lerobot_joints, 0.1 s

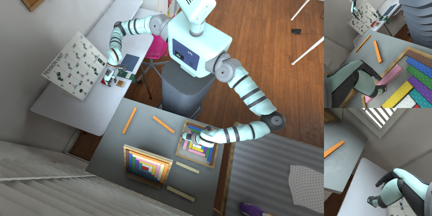R joints 33 67 -24 125 74 -95 81, 469 -279 133, -1 0 -100, 100 0 -1, 18, tips 12 18 105, 12 61 106, 6 36 62. L joints 30 87 -45 117 109 -51 -22, 382 307 50, -5 11 -99, -42 90 11, 6, tips 13 -26 104, 13 -51 106, 6 -38 53. Torso joints 242. Base. Camera 623 330 940, -29 -29 -91, -70 72 0
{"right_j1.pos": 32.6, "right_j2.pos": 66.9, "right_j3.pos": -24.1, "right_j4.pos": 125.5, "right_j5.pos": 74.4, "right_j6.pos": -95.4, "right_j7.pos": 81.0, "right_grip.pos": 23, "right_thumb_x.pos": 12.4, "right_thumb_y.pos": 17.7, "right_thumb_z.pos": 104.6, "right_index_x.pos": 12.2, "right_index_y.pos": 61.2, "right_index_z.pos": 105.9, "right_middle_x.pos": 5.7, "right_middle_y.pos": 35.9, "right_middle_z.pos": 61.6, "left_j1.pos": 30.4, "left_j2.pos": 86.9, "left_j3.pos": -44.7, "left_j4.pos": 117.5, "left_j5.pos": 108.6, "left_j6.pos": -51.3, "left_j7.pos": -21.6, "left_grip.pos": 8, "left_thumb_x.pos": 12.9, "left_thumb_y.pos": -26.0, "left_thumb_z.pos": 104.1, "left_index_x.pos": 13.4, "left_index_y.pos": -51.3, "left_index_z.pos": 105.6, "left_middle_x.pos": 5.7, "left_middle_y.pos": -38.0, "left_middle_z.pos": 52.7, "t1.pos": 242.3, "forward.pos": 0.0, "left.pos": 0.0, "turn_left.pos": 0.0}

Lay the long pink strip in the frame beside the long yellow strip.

{"right_j1.pos": 32.6, "right_j2.pos": 67.0, "right_j3.pos": -24.1, "right_j4.pos": 125.5, "right_j5.pos": 74.4, "right_j6.pos": -95.4, "right_j7.pos": 81.1, "right_grip.pos": 23, "right_thumb_x.pos": 12.4, "right_thumb_y.pos": 17.1, "right_thumb_z.pos": 104.6, "right_index_x.pos": 12.1, "right_index_y.pos": 60.8, "right_index_z.pos": 105.8, "right_middle_x.pos": 5.6, "right_middle_y.pos": 36.0, "right_middle_z.pos": 61.9, "left_j1.pos": 29.6, "left_j2.pos": 86.2, "left_j3.pos": -45.1, "left_j4.pos": 116.5, "left_j5.pos": 107.8, "left_j6.pos": -50.9, "left_j7.pos": -22.5, "left_grip.pos": 0, "left_thumb_x.pos": 13.7, "left_thumb_y.pos": -36.0, "left_thumb_z.pos": 100.8, "left_index_x.pos": 14.9, "left_index_y.pos": -40.4, "left_index_z.pos": 102.2, "left_middle_x.pos": 5.7, "left_middle_y.pos": -38.0, "left_middle_z.pos": 52.6, "t1.pos": 242.2, "forward.pos": 0.0, "left.pos": 0.1, "turn_left.pos": 0.0}
